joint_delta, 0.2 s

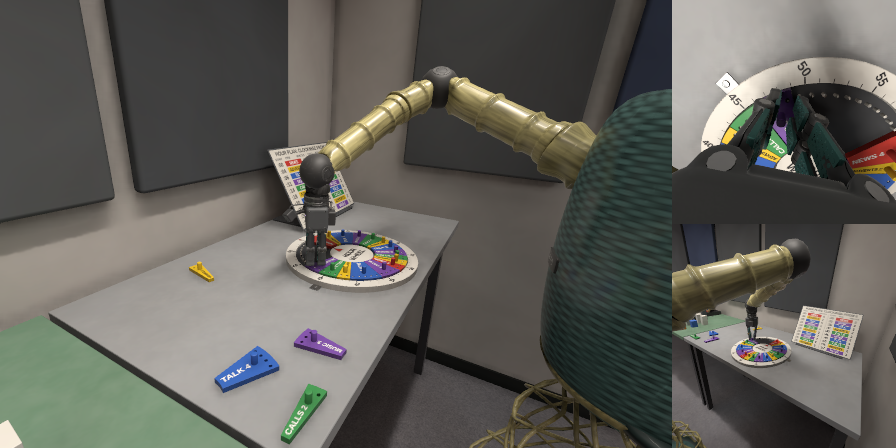R joints 117 29 52 107 -72 -62 34, 709 -83 36, -1 -1 -100, 51 -86 0, 19. Torso joints 559. Camera 353 644 417, 36 -87 -33, -92 -40 5

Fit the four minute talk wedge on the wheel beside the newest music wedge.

R505501501501505497499500
